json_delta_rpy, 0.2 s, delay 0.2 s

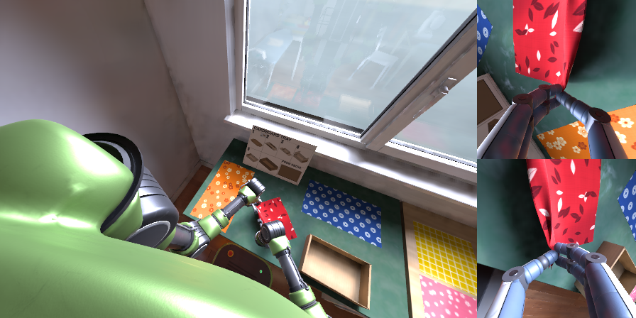R 289 -59 81, 30 -30 -91, 64 -64 42, 0, tips 0 -6 143, 12 5 146, -12 4 145. L 427 81 80, 29 -29 -91, -65 64 -42, 0, tips 0 8 145, 12 0 146, -12 1 146. Base. Camera 96 32 1010, 50 25 -83, 45 -89 0

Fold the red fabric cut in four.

{"right": {"position": {"x": -15.1, "y": 14.1, "z": -16.4}, "rotation": {"roll": 1.7, "pitch": 1.6, "yaw": 0.0}}, "left": {"position": {"x": -14.3, "y": 14.6, "z": -17.2}, "rotation": {"roll": 1.3, "pitch": 1.6, "yaw": 0.0}}}
